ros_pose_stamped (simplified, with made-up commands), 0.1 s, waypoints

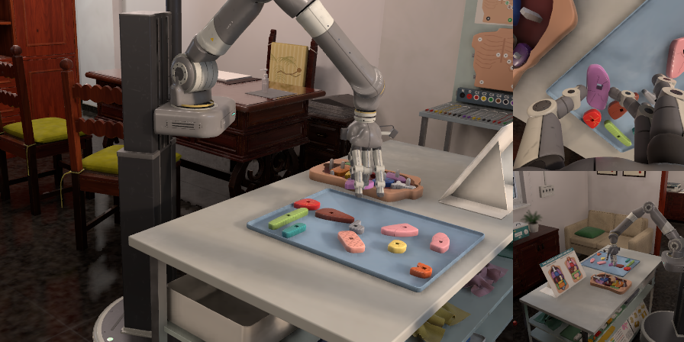R 597 -133 912, 0 0 -100, 33 -94 0, 36, tips 0 -32 175, 30 99 175, 0 28 178, -30 95 176. Base. Camera 597 -1759 1450, -17 93 -31, 98 19 4
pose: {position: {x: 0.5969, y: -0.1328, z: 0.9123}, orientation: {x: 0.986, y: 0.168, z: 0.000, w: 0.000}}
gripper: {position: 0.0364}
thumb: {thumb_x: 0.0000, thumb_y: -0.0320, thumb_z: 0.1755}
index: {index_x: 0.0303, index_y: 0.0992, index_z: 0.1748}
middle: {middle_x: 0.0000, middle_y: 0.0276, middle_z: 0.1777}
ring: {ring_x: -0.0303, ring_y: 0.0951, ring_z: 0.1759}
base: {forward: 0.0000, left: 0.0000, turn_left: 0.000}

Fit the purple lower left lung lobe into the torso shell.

pose: {position: {x: 0.6186, y: -0.0769, z: 0.9122}, orientation: {x: 0.998, y: 0.060, z: 0.000, w: -0.004}}
gripper: {position: 0.0226}
thumb: {thumb_x: 0.0000, thumb_y: -0.0177, thumb_z: 0.1716}
index: {index_x: 0.0303, index_y: 0.0988, index_z: 0.1750}
middle: {middle_x: 0.0000, middle_y: 0.0086, middle_z: 0.1710}
ring: {ring_x: -0.0303, ring_y: 0.0948, ring_z: 0.1761}
